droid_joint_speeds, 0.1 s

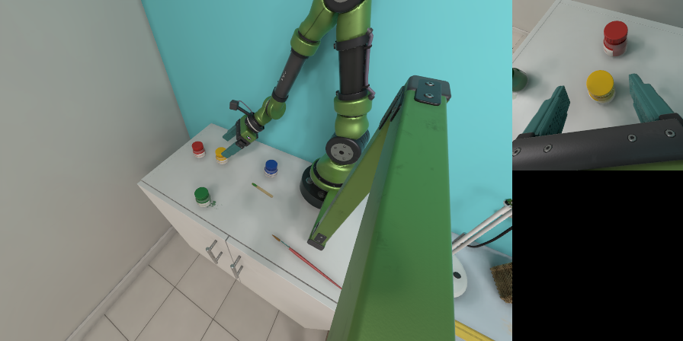R joints 5 14 -3 146 108 42 13, 367 59 82, 61 42 -67, 57 -82 0, 80. Camera 19 434 542, 33 -55 -77, -86 -51 0

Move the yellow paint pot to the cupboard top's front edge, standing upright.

[-0.10, 0.34, 0.01, -0.11, 0.36, 0.13, -0.38, 0.14]
